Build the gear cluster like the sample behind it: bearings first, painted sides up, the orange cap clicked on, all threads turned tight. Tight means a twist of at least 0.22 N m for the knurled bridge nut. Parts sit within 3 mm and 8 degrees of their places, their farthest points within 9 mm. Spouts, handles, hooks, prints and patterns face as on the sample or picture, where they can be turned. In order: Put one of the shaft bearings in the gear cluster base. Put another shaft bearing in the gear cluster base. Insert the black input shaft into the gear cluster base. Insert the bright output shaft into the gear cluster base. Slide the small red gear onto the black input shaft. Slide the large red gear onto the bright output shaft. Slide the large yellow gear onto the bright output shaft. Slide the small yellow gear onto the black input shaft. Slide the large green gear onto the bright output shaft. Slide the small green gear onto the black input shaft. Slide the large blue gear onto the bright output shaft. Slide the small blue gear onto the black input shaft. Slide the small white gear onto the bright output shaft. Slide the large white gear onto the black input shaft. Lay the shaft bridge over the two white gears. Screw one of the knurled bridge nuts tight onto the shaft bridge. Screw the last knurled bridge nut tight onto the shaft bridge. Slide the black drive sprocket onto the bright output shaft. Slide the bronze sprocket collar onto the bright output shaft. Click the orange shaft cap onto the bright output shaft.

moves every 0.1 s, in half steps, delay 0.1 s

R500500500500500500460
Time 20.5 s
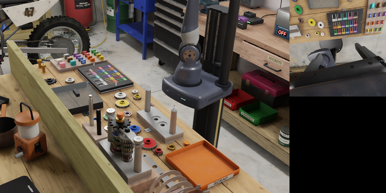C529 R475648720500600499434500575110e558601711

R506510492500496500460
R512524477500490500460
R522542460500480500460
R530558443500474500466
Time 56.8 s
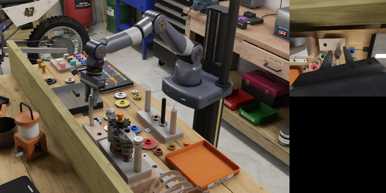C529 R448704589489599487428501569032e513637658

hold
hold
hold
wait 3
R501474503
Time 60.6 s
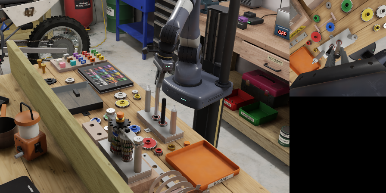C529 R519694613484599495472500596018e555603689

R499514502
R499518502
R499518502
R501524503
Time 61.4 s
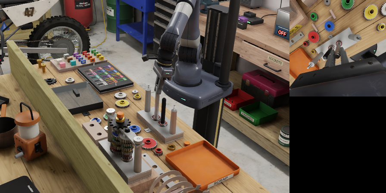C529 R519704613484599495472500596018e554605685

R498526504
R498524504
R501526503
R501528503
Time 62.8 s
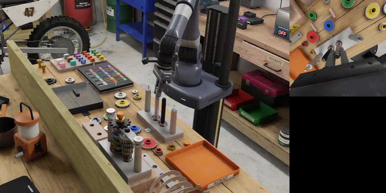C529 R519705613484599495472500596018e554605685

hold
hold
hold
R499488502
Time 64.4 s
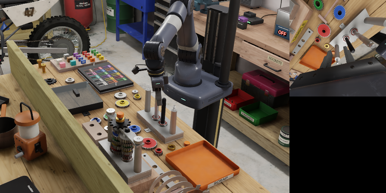C529 R521704585519598501497500600039e540622656

R504574427497520472500
R504572427497520472500
R503572429496520474500
R504566436495518476500
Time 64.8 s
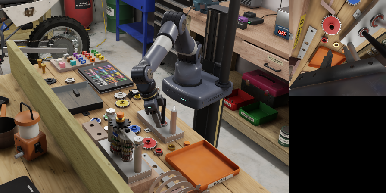C529 R521722567540591495514499599039e531641642

R503554449494514480500
R502534466495510487500
R501516483496506494500
R500504496
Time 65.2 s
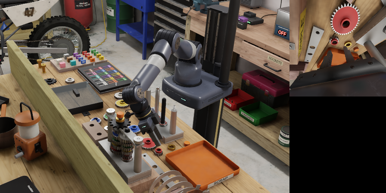C529 R522731558549586490521500598039e527652637

R500500500
hold
hold
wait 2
R500514504
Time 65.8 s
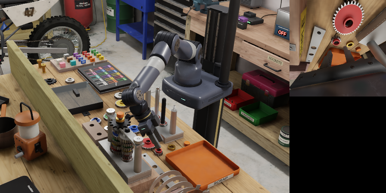C529 R522731558549586489521500598039e527653636

R500532504500498500500
R499536502
R499530502
R501516503
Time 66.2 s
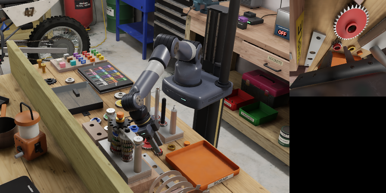C529 R522739558549586490521500598039e527656635

hold
hold
R501498503500500500461
hold
hold
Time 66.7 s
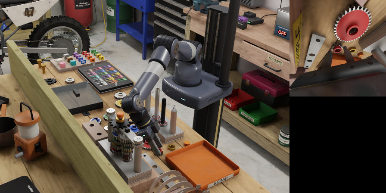C529 R522739558549586490521500598030e527657635

hold
hold
hold
R499474506500498500500
R500450515500494500500
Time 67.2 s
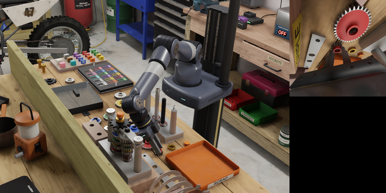C529 R522736558549586490519500598025e527656635

R504430539500482500500
R507422562500470500500
R508414576500466500500
R510418577500464500500
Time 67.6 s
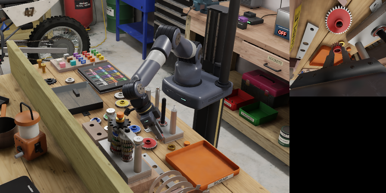C529 R523721569550587499502501600025e529643642

R510418577501464498500
R509416578501464498500
R509416578502462501500
R509416578502462501500
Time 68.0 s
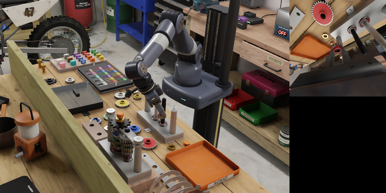C529 R525704585549587512475501597025e533630651

R509418578500462500500
R510428577500464500500
R509474559503472499500
R504514539503482499500
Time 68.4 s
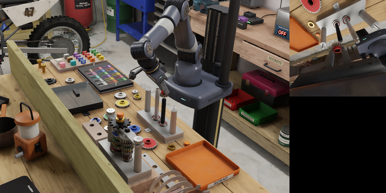C529 R527691600544587523452501588025e538620660

R502526521500490500500
R500514509
hold
R499500502500500500500
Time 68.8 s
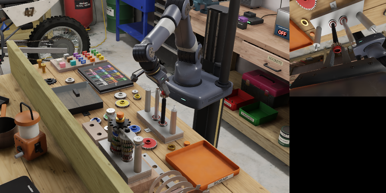C529 R527695603543587525448501586025e538620660

hold
hold
R501512503
R499528502
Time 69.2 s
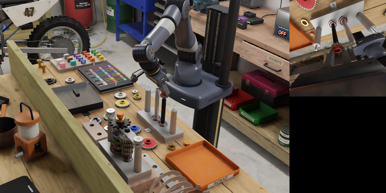C529 R527697602543587526448500586025e538620660

R499540502
R500550504
R501568503
R499586502
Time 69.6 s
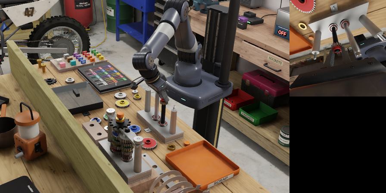C529 R527711602543587526448500586025e536623657

R499592502
R501586503
R501566503
R501542503500500500510
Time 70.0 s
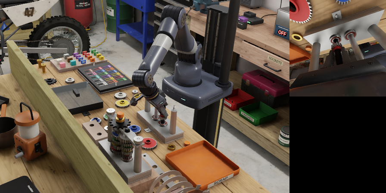C529 R527726602543586526448500586025e533630651

R499516502500500500509
R499504502
hold
hold
hold
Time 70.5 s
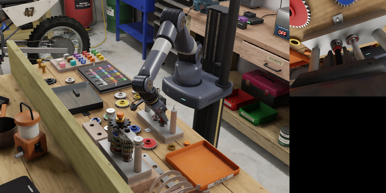C529 R527729602543586526448500586034e533631650

R499478502
R494458499
R472448485
R447452467500504500505
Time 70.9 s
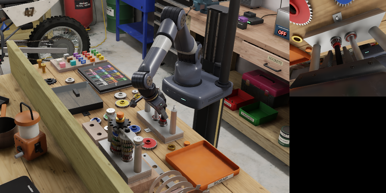C529 R525722601543587526448500586034e533630651

R432468450500510500500
R434486442500516500500
R455506443500524500500
R475522447498532499500
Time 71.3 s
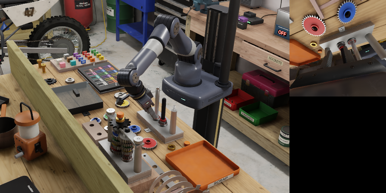C529 R512718589546586521459500591039e525640646

R492532453498536499500
R501536459500536500500
R503536460500534500500
R502534461498532499500
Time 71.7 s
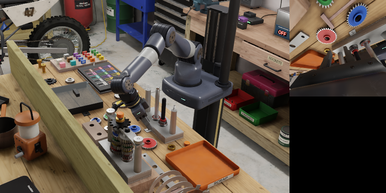C529 R511726579550586509484500599039e522647642

R502526470497526501500
R503520479499520502500
R501510487500512500500
R500504496498506499500
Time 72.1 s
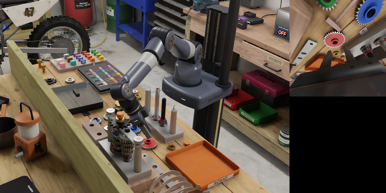C529 R511731573551586500499500600039e522650641

hold
hold
hold
R501516503
R501532503
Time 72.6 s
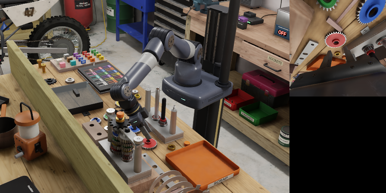C529 R511731573551586499500501600039e521650641

R501536503
R499530502
R499518502
hold
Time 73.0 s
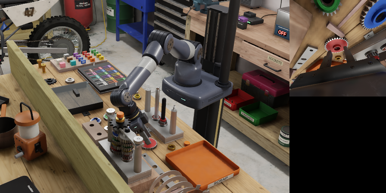C529 R511739573551586500500500600039e521654639

hold
R501496503500500500461
hold
hold
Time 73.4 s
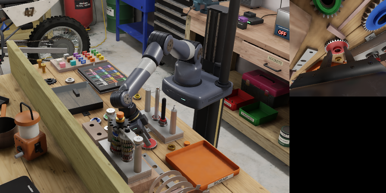C529 R511739573551586500500500600027e521654639

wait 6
R501496503
hold
hold
R501474503
R501448503
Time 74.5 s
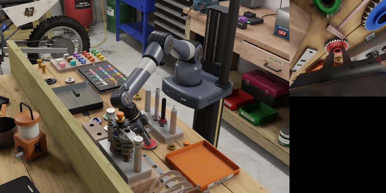C529 R511739573551586500500500600027e521653640

R501416503
R499396506
R501388513500498500500
R505392524500494500500
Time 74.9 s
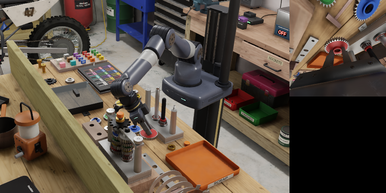C529 R511720574551586500500500600027e523644644

R509398539500490500500
R510404552500488500500
R512410567500484500500
R516422577501480498500
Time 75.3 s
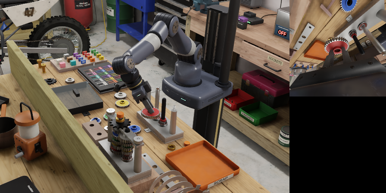C529 R514697584550587504490501599027e528631653

R519432585501478498500
R520440592500476500500
R519446594500476500500
R519456594501476498500
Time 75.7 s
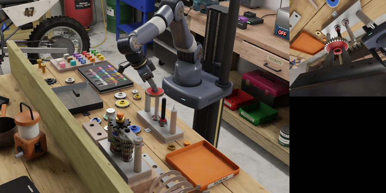C529 R518685601549587512476501597027e534618666

R516494573501482498500
R510530546500488500500
R502534521
R500516509
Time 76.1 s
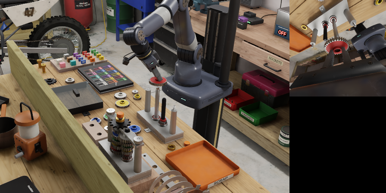C529 R521686614547586517464501593027e537614671

hold
R499498502
R499498502
hold
hold
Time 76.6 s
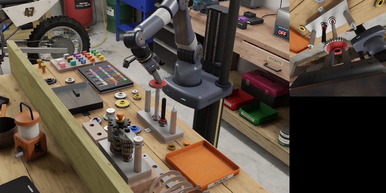C529 R520688614547586517464501593027e537614671

hold
R501510503
R501524503
R499534502
R499540502
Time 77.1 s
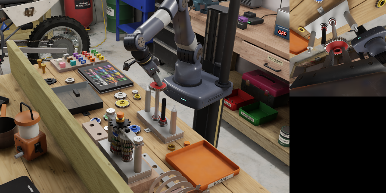C529 R520693614547586517464501593027e537614670

R500560504
R501578503
R499586502
R499588502
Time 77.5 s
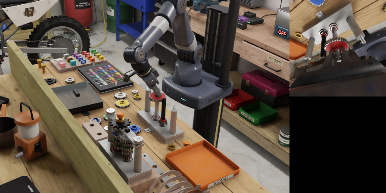C529 R520709614547586517465501594027e533618666

R500588504
R500578504500500500500
R499558502
R499536502500500500510
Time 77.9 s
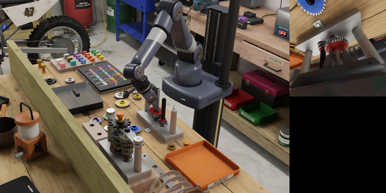C529 R520727614547586518465500594027e529624659

R501516503500500500507
hold
hold
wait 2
R501478503
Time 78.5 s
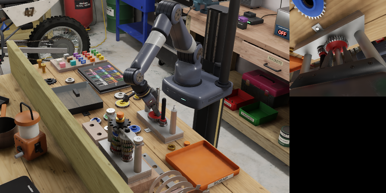C529 R520729614548586518465500594034e529625659

R501456503
R499430502
R499412502
R499400502
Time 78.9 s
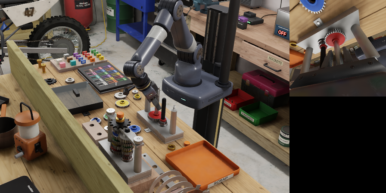C529 R520715614547586518465500594034e532620664

R501398503
R501400503
R501400503
R504402511
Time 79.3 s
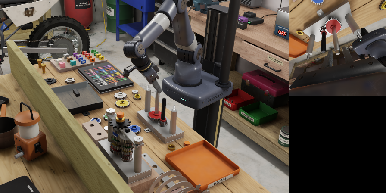C529 R521690614547586518464500593034e536615670

R509414519
R520464539
R529524557
R529560559
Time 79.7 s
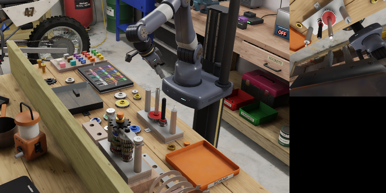C529 R524685622548586518464500593034e541609678

R523568547
R516558533
R512540523
R505518513
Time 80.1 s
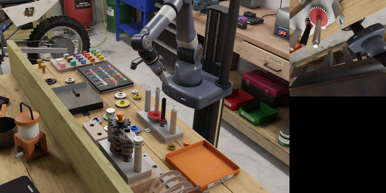C529 R528698629548586518465500593034e542608680

hold
R499500502
hold
hold
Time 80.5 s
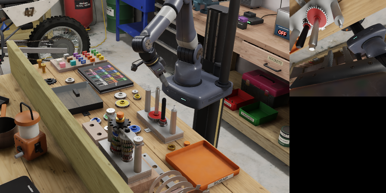C529 R528699630548586518465500593034e542608680

hold
B501496500
B503483500
B506468500
B507459500
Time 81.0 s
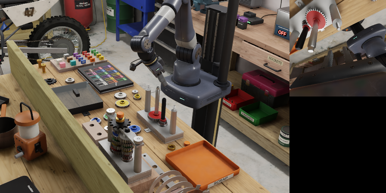C529 R523699634547586518464500593034e537608685

B507461500
B505472500
hold
hold
